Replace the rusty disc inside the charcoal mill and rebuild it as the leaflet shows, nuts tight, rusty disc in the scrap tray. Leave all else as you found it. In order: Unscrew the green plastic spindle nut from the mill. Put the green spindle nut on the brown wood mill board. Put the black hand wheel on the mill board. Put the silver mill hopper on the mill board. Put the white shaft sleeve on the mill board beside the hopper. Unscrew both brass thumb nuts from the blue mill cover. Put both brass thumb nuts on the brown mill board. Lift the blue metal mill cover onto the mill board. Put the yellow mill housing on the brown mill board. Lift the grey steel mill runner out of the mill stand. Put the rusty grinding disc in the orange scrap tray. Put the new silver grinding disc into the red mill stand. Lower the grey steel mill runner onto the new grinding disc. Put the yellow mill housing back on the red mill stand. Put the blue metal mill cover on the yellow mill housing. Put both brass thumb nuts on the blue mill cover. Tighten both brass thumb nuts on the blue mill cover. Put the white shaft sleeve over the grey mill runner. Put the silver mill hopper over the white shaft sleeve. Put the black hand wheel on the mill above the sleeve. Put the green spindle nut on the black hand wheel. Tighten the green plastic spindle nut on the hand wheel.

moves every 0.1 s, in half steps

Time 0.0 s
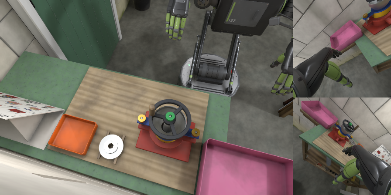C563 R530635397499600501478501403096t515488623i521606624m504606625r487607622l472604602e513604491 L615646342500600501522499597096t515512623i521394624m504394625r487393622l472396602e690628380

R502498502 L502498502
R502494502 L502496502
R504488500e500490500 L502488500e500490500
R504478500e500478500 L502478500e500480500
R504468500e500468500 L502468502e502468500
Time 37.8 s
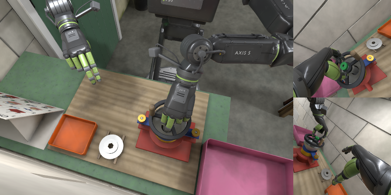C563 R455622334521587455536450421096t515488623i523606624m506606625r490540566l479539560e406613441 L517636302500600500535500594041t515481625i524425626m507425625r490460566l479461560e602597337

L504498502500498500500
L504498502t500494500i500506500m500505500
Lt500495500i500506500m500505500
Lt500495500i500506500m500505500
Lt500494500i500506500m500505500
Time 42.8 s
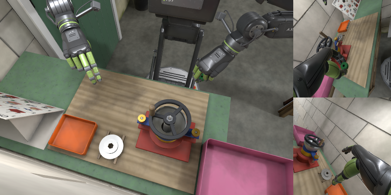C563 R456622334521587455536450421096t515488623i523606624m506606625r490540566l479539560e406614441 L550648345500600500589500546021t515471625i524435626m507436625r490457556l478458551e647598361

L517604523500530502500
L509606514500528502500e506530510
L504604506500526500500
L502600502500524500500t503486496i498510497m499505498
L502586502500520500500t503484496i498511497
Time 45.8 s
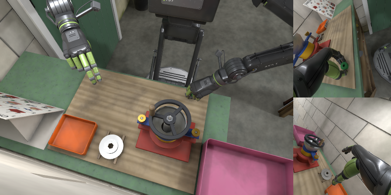C563 R456622334521587455536450421096t515488623i523606624m506606625r490540566l479539560e406614441 L552689347500600500599500517027t515475625i524432626m506433625r490457556l478458551e646614361

L500494502t500521499i500479499m500478500r500501504l500501503
L502478502t500530499i499470499m500469500r500502507l501503504
L502454502498498500500t500529498i499473499m500470500l501501505
L502426502498496500500r500500504
L500404502500494500500i500492498r500500502l500500503
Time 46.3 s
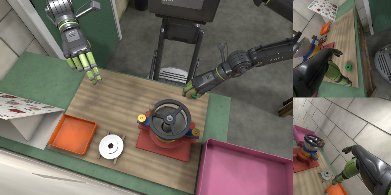C563 R456622334521587455536450421096t515488623i523606624m506606625r490540566l479539560e406614441 L552677348500600500598501519096t515511623i524396625m506395626r490459563l479460557e648610362

L500392500500492498500i500497499r500500502
L500390498500490498500l500500502
L496390494500490500500
L491392486502490500500r500501501e493458488
L479398471502488500500e477460475
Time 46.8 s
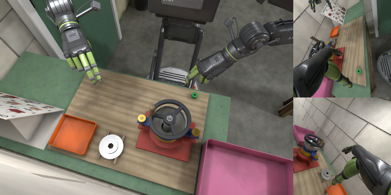C563 R456622334521587455536450421096t515488623i523606624m506606625r490540566l479539560e406614441 L550648345500600500596500528096t515512623i524394624m506394626r490459565l478461559e649600363

L468404457500486500500e462462462
L456420444500478498500e450466452
L449436432500468498500e438468447
L441456421500464500500e428472447
L438470417498466500500e426476451
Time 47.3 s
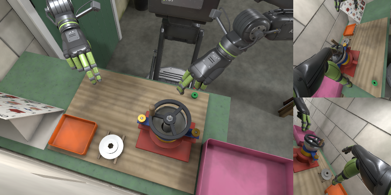C563 R455622334521587455536450421096t515488623i523606624m506606625r490540566l479539560e406614441 L537631327500600501586499551096t515512623i524394624m506394626r490460566l478460559e635591351

L438486415498468500500e422484454
L438494417498472500500e424490461
L447498428498476502500
L460504444498480502500
L478512465498486500500
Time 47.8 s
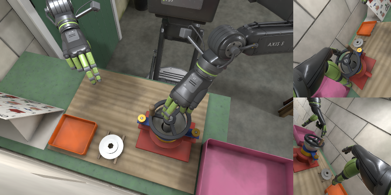C563 R455622334521587455536450421096t515488623i523606624m506606625r490540566l479539560e406613441 L523630308500600501572499569096t515512623i524394624m506394626r490460566l478460559e616588341

L489518481
L498514494
hold
hold
hold
hold
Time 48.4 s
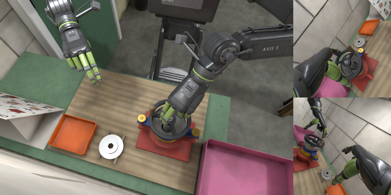C563 R455622334521587455536450421096t515488623i523606624m506606625r490540566l479539560e406613441 L522632306500600500571499570096t515512623i524394624m506394626r490460566l478460559e614589340

L500512500
L500526498498502502500
L502536498
L502538500
L502534502
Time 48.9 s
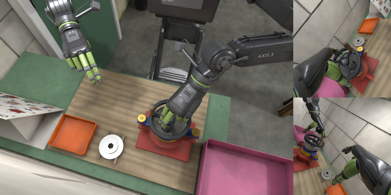C563 R455622334521587455536450421096t515488623i523606624m506606625r490540566l479539560e406613441 L521640306500600500572500570096t515512623i524394624m506394626r490460566l478460559e614593340

L502522502500500500500
hold
L502500502
hold
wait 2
Lt500495502i500509502m500505500
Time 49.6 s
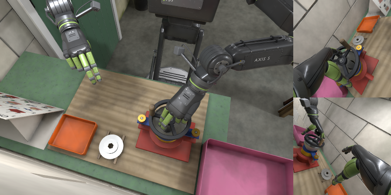C563 R455622334521587455536450421096t515488623i523606624m506606625r490540566l479539560e406613441 L521643306500600500572500570096t515512623i524394624m506394626r490460566l478460559e614595340

hold
Lt500496501i500508501
Lt500494501i500504500m500505500
Lt500495500i500503500
Li500499500m500505500
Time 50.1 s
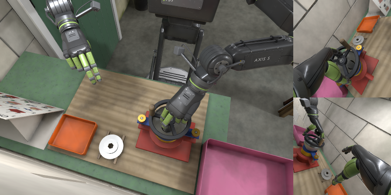C563 R455622334521587455536450421096t515488623i523606624m506606625r490540566l479539560e406613441 L521643306500600500572500570087t515505624i524404626m506402625r490460566l478460559e614595340

Lt500502500m500505500
Lm500505500
Lt500494501i500502500m500501500
Lt500480502i499508501m500506500r500500498l501500498
Lt501470500i499513501m500512499r500500497
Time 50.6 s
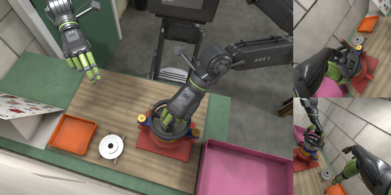C563 R455622334521587455536450421096t515488623i523606624m506606625r490540566l479539560e406613441 L521643306500600500572500570083t515502625i524404626m506405625r490460565l479460558e614595340

Lt501469500i499515502m500516499l501500497
Lr500500497
Lm500517499r500500497l500500498
Li499515501m500516499l500500498
Lr500500497l500500498
hold
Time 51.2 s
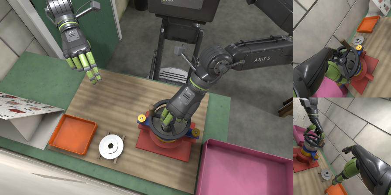C563 R455622334521587455536450421096t515488623i523606624m506606625r490540566l479539560e406613441 L521643306500600500572500570082t515502625i524405626m506406625r490460560l479460555e614595340

L502490502r500499497l500499498
L502476502
L502456502e500472502
L502438504r500499499l500499498e496466502
L502438510500504500500
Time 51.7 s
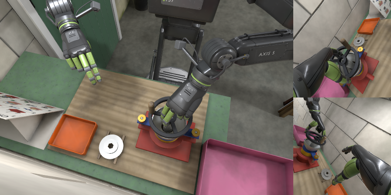C563 R455622334521587455536450421096t515488623i523606624m506606625r490540566l479539560e406614441 L521635306500600500572500570082t515502625i524405626m506406625r490459557l478459552e614590340

L499452520500508500500
L496472536500516500500r499499499
L492486554500528500500
L489496568500536500500
L487498575500538502500
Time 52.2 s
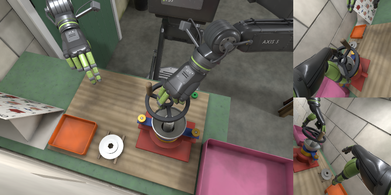C563 R455622334521587455536450421096t515488623i523606624m506606625r490540566l479539560e406614441 L519629317501600500584500554082t515502625i524405626m506406625r490458556l478459551e615588340

L487496577500540502500
L487496577500540500500e498502498
L487498575500538500500e492498498
L487502573502538500500e490506496
L489510568502538500500e488510495
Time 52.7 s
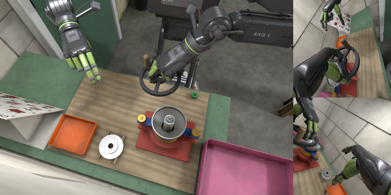C563 R455623334521587455536450421096t515488623i523606624m506606625r490540566l479539560e406613441 L515629337501600500598499521082t515502625i524405626m506406625r490458556l478459551e614590340

L489516558500538502500
L494538550500534502500
L494562542502526502500
L497586528502520500500
L499598514500518500500
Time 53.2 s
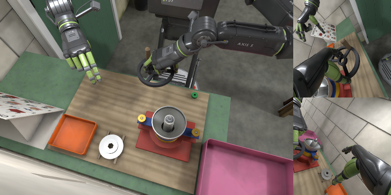C563 R455622334521587455536450421096t515488623i523606624m506606625r490540566l479539560e406614441 L512643349500600500600500493082t515502625i525405626m505406625r490458556l478459551e611598339

L502606504500516502500e498556502
L504606502500514502500
L504604502500514502500
L502604502500514500500
L502592502500512500500
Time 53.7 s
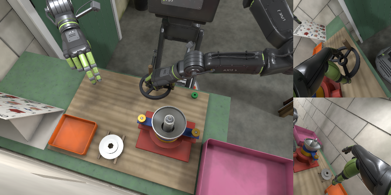C563 R455622334521587455536450421096t515488623i523606624m506606625r490540566l479539560e406614441 L512673349501600500598499479082t515502625i525405626m505406626r490458556l478459551e609614340

L502574502500510502500
L502554502500506502500
L502538502500504502500
L502526502
L502522502i497514501m502515499r500499499e494508502
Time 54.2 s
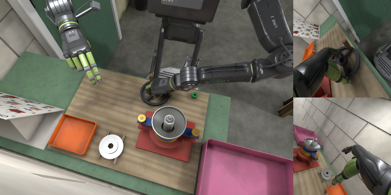C563 R455622334521587455536450421096t515488623i523606624m506606625r490540566l479539560e406613441 L512688349500600500596500473082t515502625i525405626m505406626r490458556l478459551e607622341

L502516502
hold
hold
hold
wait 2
Rt500511501i501485501m500488500 Lt500485501i499507501m501508500
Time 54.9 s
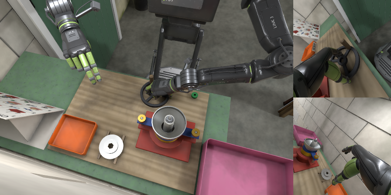C563 R455622334521587455536450421096t515488623i523606624m506606625r490540566l479539560e406613441 L512690349499600500596501473082t515502625i524405626m506406625r490457556l478458551e607623342

L502496500t501500500i500501500m500501500
Rt500513501i500487500m500488500 L504478500t500502500i500498500m500498500
Rt500512500i500489500m500488500 L504456500t500504500i500496500m500496500
Rt500512500i500488500m500488500 L502426500t499507499i499494500m500488500r500501502l500501501
Rt500512500i500488500m500488500 L504406500i500493499m500490500r500503503l501503503
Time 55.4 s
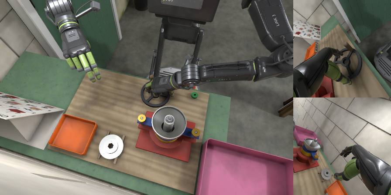C563 R455622334521587455536450421063t515507624i524583626m506587625r490540566l479539560e406613441 L512682349499600500596500473093t515507624i524400626m506400626r490457556l478459551e608619341

Rt500511500i500488500m500488500 L506394498t500505499r500502506l501502505e509440488
Rt500511500i500488500m500488500 L512392493500498498500i500497499r500501504
Rt500510500i500492500m500488500 L521394483
Rt500510500i500494500m500495500 L531400475r500500502l500499503
Rt500505500m500495500 L544412462r500500502
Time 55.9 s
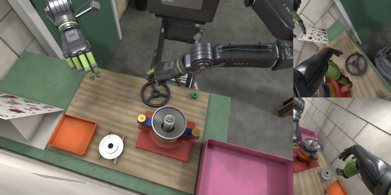C563 R455622334521587455536450421031t515523625i524568626m506569626r490540566l479539560e406614441 L516654346500600499597500474096t515512623i524395625m506394626r490460562l479461556e614604340

R506498500t500504500m500496500 L554422450500498500500r500500502
R518500497t500503499i500497499m500497499 L565438439r500500502l500500501
R534504492t501516496i499492498m500492497r500501498l500500498 L573456433500498498500r500500502
R555510482t500505499i500498499m500497499r500500499l500500499 L577472429r500500502l500501501e543490520
R571516477t501511497i499495499m500494498r500501498l500500498 L579484427500498500500e537494520
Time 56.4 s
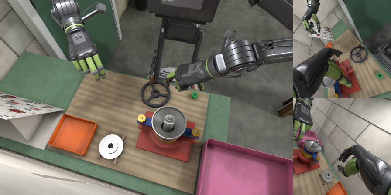C563 R462624332521587455536450421011t516535622i523561624m506562624r490540565l479539559e407617435 L533639329500600499597500476096t515512623i524395625m506394626r490460565l478460559e626599345

R585518474t499493502i500505501m500504502r500500501l500500501 L579492425r500500501e535500520
R593518472 L579498425500498500500
R595518470 L579500427500498498500
R595518470 L579498427500498498500l501500500
R593518470 L571496435500498500500
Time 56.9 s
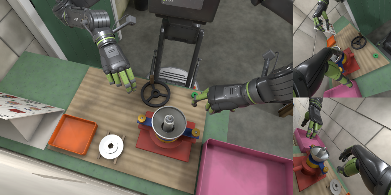C563 R486629324521587455536450421022t515529624i523566625m506566625r490540566l479539559e417628414 L555638309500600500597500477096t515512623i524395625m506394626r490460566l478461559e633600349

R593518472 L561498445
R589520474 L544498458500498498500
R581522476 L529498473
R561530481 L515498489
R539538488 Le498490498
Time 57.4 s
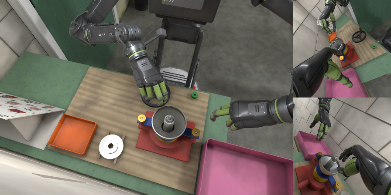C563 R509636316521587455536450421023t515528624i523566625m506566625r490540566l479539559e433637398 L566638298500600500598501478096t515512623i524395625m506394626r490460566l479461559e633601349

R518536497
R506528502
R500514502
R498504502
hold
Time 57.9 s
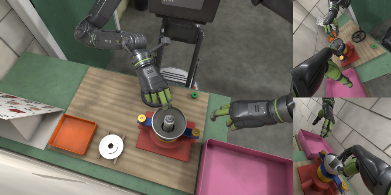C563 R511642315521587454536450421023t515528624i523566625m506566625r490540566l479539559e435641399 L566638298500600500598500478096t515512623i524395625m506394626r490460566l479461559e633599349

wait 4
R496496504 L494496504
hold
hold
R498498502 L498498504
hold
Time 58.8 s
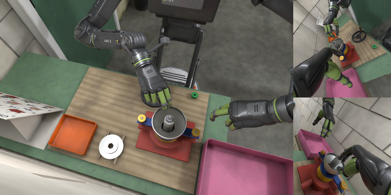C563 R511642315521587454536450421023t515528624i523566625m506566625r490540566l479539559e435641399 L565638299500600500598500478096t515512623i524395625m506394626r490460566l479461559e633599348

hold
R496510508
R493524512
R495536512
R496542506
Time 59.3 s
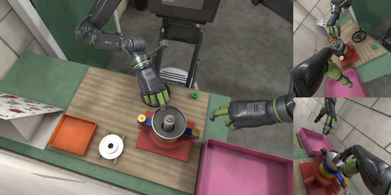C563 R510648317521587454536450421023t515528624i523566625m506566625r490540566l479539559e434644402 L565638299500600500598500478096t515512623i524395625m506394626r490460566l479461559e633599349

R498538504
R498526502
R500514502
hold
hold
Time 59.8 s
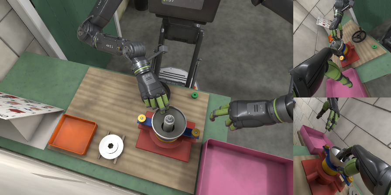C563 R510654317521587454536450421023t515528624i523566625m506566625r490540566l479539559e435647405 L565638299500600500598500478096t515512623i524395625m506394626r490460566l479461559e633599348

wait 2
Rt500505500i500496500m500495500
hold
Rt500505500i500496500m500495500
Rt500504500i500496500m500495500
Rt500504500i500496500m500495500
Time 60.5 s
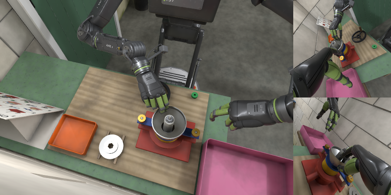C563 R510654317521587454536450421010t515534624i523560625m506559626r490540566l479539559e435647405 L565638299500600500598500478096t515512623i524395625m506394626r490460566l479461559e633599349

Rt500504500i500496500m500494500
Rt500504500i500496500m500494499
Rt500504500i500496500m500500499
Rt500501500i500495500m500501499
Rt500499500i500495500
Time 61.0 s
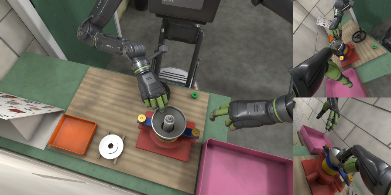C563 R510653317521587454536450421003t515538625i524555626m506557625r490540566l479539559e435647405 L565638299500600500598500478096t515512623i524395625m506394626r490460566l479461559e633599348

Rt500504499i500499499m500497499
Rt501512496i499496498m500494498r500500498l500500499
Rt502519493i498494497m500491497r500500497l501500497
Rt503521492i498491497m499490496
Rt502519492i498491496m499490495r500500497l501501497
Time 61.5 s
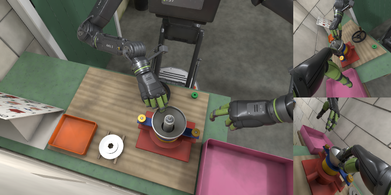C563 R510654317521587455536450421000t515541624i523554625m506555626r490540563l479539556e435647405 L565638299500600500598500478096t515512623i524395625m506394626r490460566l479461559e633599348

Rr500500497l501501497
Ri498491496
Rt503518493r500500497l500500498
hold
Rm499490495r500501497l500500498
Re514516505
Re528534509
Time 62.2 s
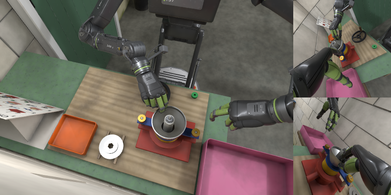C563 R510654317521587455536450421000t515541624i523554625m506555625r490541558l479540552e436648405 L565638299500600500598500478096t515512623i524395625m506394626r490460566l479461559e633599349

Rr500501499l500501499e538542512
R498494502e538540512
R498482504e524520501
R500468504r499501499l500501499
R498450502
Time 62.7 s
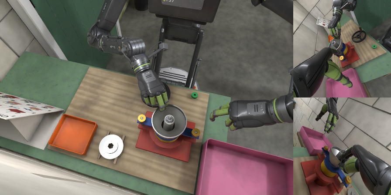C563 R510649317521587455536450421000t515541624i523554625m506555625r490542557l478541551e443655406 L565638299500600500598500478096t515512623i524395625m506394626r490460566l479461559e633599349

R498436504
R500428504
R500426504
R500426504
R498426504
